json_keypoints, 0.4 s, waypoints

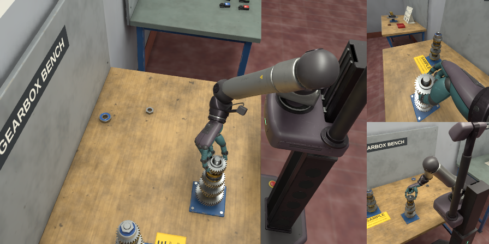R 314 274 241, -37 38 -85, 71 70 1, 40, tips 15 9 124, 15 83 125, 6 45 63, -10 43 55, -22 42 51. Base. Camera 389 967 1236, 4 -65 -76, -99 -14 6
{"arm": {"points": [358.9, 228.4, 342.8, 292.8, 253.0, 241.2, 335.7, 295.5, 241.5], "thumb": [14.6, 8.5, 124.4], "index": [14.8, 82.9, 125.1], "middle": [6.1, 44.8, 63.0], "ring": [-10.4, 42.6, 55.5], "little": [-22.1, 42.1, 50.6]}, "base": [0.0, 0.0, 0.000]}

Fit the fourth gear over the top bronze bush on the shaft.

{"arm": {"points": [359.1, 227.9, 323.9, 298.5, 258.0, 222.3, 330.4, 289.7, 222.6], "thumb": [17.0, 35.5, 120.4], "index": [18.0, 55.0, 120.1], "middle": [6.1, 44.9, 63.0], "ring": [-10.7, 42.8, 55.3], "little": [-21.7, 42.1, 50.4]}}
